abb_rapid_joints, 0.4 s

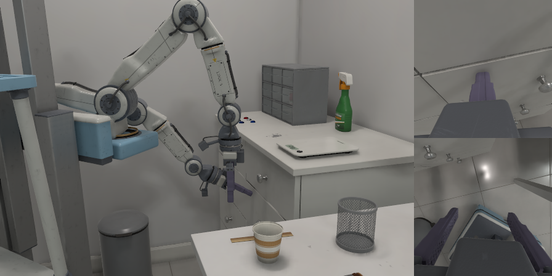R joints 64 39 128 0 13 0, 426 -487 249, 0 0 -100, -90 -44 0, 80. L joints -54 96 48 0 -23 0, 711 -410 127, 51 -70 -51, -81 -59 0, 0. Torso joints 642. Camera -513 -1001 692, 82 52 -24, 53 -85 -3
T_ROB_R: MoveAbsJ [64.2,38.7,128.0,0.0,13.1,-0.2], vmax, fine, tool0;
T_ROB_R: g_MoveTo 80.0;
T_ROB_L: MoveAbsJ [-54.1,95.8,47.9,0.1,-23.4,-0.1], vmax, fine, tool0;
T_ROB_L: g_MoveTo 0.0;
Set_torso [642.1];

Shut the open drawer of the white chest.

T_ROB_R: MoveAbsJ [64.2,38.8,128.0,0.0,13.1,-0.1], vmax, fine, tool0;
T_ROB_L: MoveAbsJ [-54.1,96.3,46.8,0.2,-22.9,-0.2], vmax, fine, tool0;
T_ROB_L: g_MoveTo 15.0;
